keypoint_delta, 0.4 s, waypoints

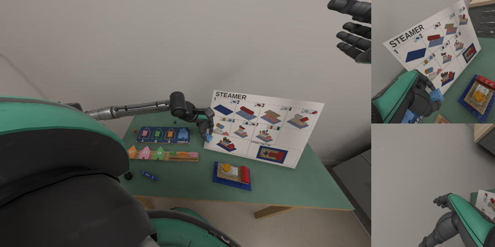R 324 44 332, -34 -15 93, 89 28 37, 96, tips 15 -12 123, 21 106 124, 4 106 125, -13 107 122, -28 104 102. L 79 434 328, 18 94 -28, -63 -10 -77, 14, tips 16 -27 125, 16 -67 125, 7 -45 63, -10 -43 56, -22 -42 51. Base. Head 34 44. Camera 578, -3 73 68, 100 4 0

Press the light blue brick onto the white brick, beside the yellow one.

R500500500 L571526396542503538512497523t503476492i503522493m500500500r500500500l501500500 B500500500
